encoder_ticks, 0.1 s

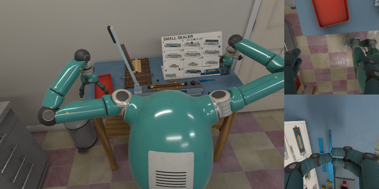R joints 108 103 -59 116 107 -90 -146, 463 -340 114, 18 7 -98, -97 -13 -19, 0, tips 0 -8 128, 12 7 130, -12 7 130. L joints 127 147 -56 137 -45 115 -60, 183 404 173, 0 0 -100, 0 -100 0, 126, tips 0 75 145, 12 -74 147, -12 -74 147. Torso joints 356. Base. Camera -554 28 826, 74 11 -66, 8 -99 -8
3281,3225,1381,3367,3266,1027,390,0,0,-8,128,12,7,130,-12,7,130,3498,3716,1417,3606,1533,3359,1364,126,0,75,145,12,-74,147,-12,-74,147,356,0,0,2048

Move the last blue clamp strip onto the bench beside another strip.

3225,3261,1358,3340,3246,1095,311,0,0,-2,125,12,2,127,-12,1,127,3497,3715,1416,3606,1532,3359,1364,126,0,75,145,12,-74,147,-12,-74,147,356,0,0,2048
